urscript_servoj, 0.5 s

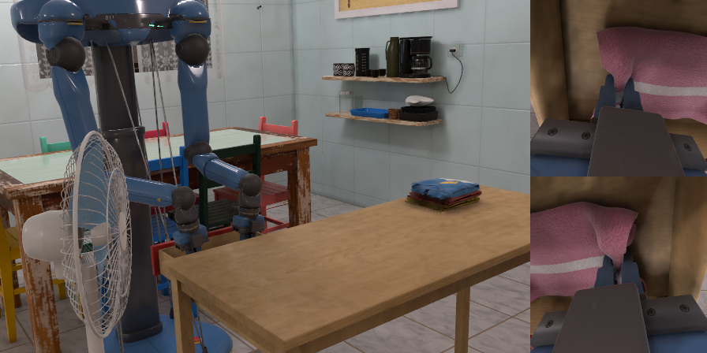R joints -35 3 81 6 -79 34, 380 22 695, 0 13 -99, 0 -99 -13, 13. L joints 4 -8 92 7 -85 -4, 380 207 695, 0 -13 -99, 1 -99 13, 12. Torso joints 687. Base. Camera 1888 -726 1348, -81 55 -22, 57 82 -4
servoj([-0.6091, 0.0482, 1.4061, 0.1059, -1.3812, 0.5890]) # right
rq_move(221) # right
servoj([0.0635, -0.1328, 1.5995, 0.1268, -1.4788, -0.0694]) # left
rq_move(222) # left
set_torso([0.687])
set_base([0.000, 0.000, 0.0000])

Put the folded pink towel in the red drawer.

servoj([-0.6148, 0.0592, 1.3607, 0.0952, -1.3512, 0.5934]) # right
rq_move(237) # right
servoj([0.0621, -0.1281, 1.5606, 0.1239, -1.4397, -0.0726]) # left
rq_move(237) # left
set_base([0.000, 0.000, 0.0001])
